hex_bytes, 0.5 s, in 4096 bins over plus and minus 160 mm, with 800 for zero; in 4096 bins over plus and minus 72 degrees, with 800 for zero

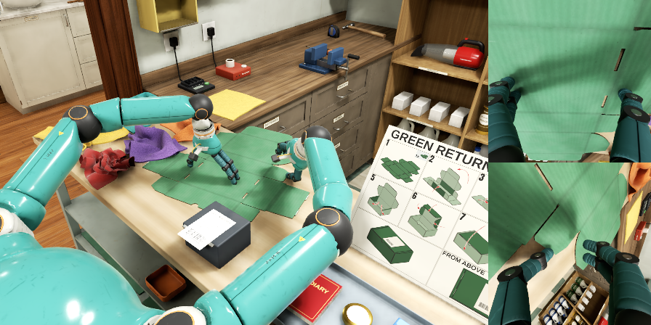R 114 657 982, -24 73 64, -29 -68 67, 45, tips 0 -34 146, 12 28 147, -12 28 146. L -112 683 988, 7 99 13, -86 -1 50, 126, tips 0 83 141, 12 -86 140, -12 -82 142. Base. Camera 1555, -1 55 83, 100 2 0

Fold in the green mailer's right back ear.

80583C7D2800800800C108008347FE800800800800800800800800800800800800000800800800800800800800800800800800800
